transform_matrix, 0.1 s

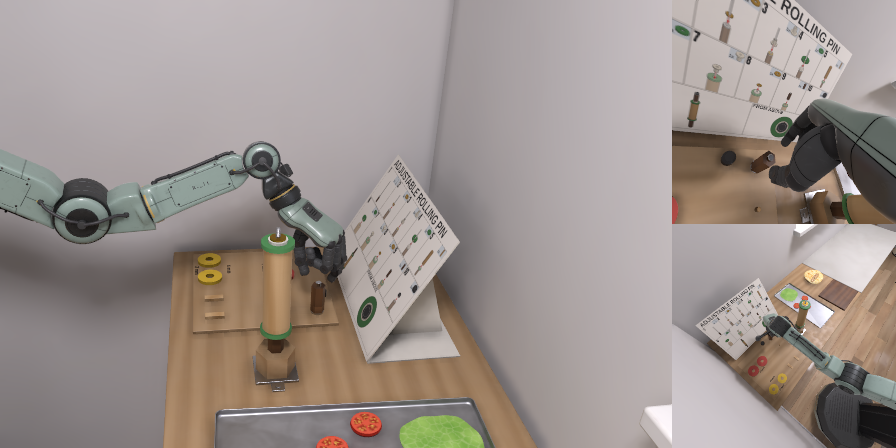R 823 -266 913, 0 0 -100, 62 -78 0, 23, tips 19 26 148, 20 85 150, 8 52 89, -13 48 80. Camera 192 -1276 1643, 49 74 -46, 85 -52 6
matrix: 0.781 0.624 -0.001 0.823 0.624 -0.781 0.003 -0.266 0.001 -0.003 -1.000 0.913; gripper: 0.023; thumb: 0.019 0.026 0.148; index: 0.020 0.085 0.150; middle: 0.008 0.052 0.089; ring: -0.013 0.048 0.080

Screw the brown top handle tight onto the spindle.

matrix: 0.782 0.624 -0.001 0.827 0.624 -0.782 0.003 -0.263 0.001 -0.003 -1.000 0.896; gripper: 0.024; thumb: 0.019 0.025 0.148; index: 0.019 0.085 0.150
